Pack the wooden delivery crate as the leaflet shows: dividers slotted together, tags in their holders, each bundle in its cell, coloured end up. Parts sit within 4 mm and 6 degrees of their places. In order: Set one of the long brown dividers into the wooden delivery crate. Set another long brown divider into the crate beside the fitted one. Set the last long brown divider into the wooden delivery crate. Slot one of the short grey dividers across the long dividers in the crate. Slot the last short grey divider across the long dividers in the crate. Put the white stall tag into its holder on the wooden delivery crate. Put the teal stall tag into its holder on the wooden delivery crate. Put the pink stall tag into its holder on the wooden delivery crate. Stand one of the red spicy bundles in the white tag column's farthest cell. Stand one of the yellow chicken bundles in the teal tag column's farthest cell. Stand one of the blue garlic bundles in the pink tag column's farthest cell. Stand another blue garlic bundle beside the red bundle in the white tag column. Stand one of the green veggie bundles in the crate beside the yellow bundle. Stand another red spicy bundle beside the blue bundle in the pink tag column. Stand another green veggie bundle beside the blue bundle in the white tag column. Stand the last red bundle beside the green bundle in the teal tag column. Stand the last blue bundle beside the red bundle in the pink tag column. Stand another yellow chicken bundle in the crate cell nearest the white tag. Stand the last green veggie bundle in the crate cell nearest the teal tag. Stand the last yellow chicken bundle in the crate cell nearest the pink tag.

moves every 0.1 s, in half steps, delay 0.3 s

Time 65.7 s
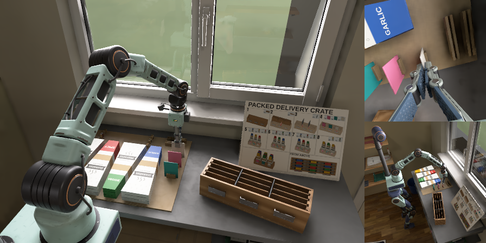C533 R495689488500600499523501597002e446573432

R569422434498504499500
R579434425497504498500
R587446418497506498500
R586456415497506498500
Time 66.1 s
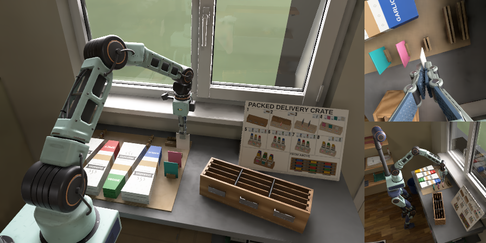C533 R502671481501600499524501597002e446564426

R586464412498506496500
R588466409496508495500
R587470411496508495500
R588476409496508495500
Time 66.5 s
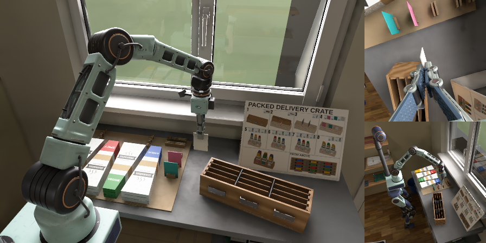C533 R520660463503600497528502596002e452557417

R590482407498508493500
R587488408499510494500
R586492405498510496500
R586496405498508496500
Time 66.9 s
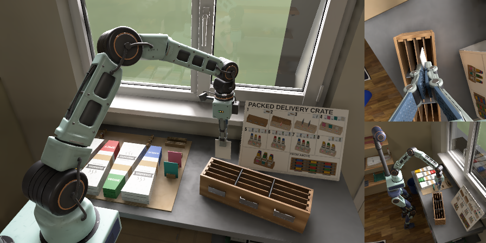C533 R539654442506600495534502594002e460554410

R588500403499508494500
R589504405499508494500
R589514405499508494500
R586524409498506496500
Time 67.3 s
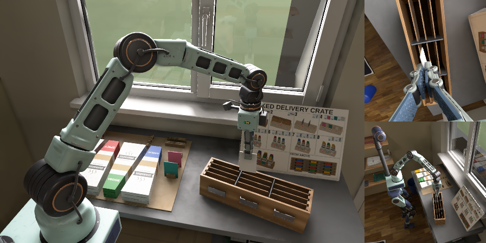C533 R558653421509599494540502592002e470556404

R574544421500506497500
R561562438501506496500
R535566464
R511554489
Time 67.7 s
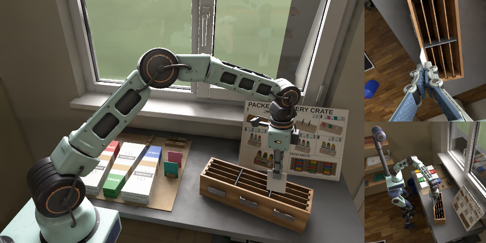C533 R576656401510599492545502589002e483563397

R500530503
hold
hold
hold
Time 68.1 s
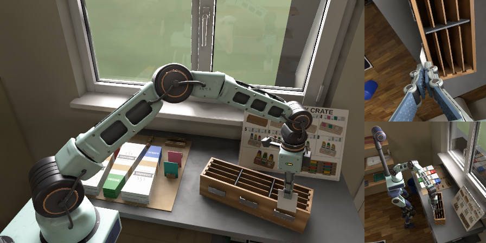C533 R583669394512599492547501589002e491571394

R499502502
R500506503
R501510506
R501510506
R500510503
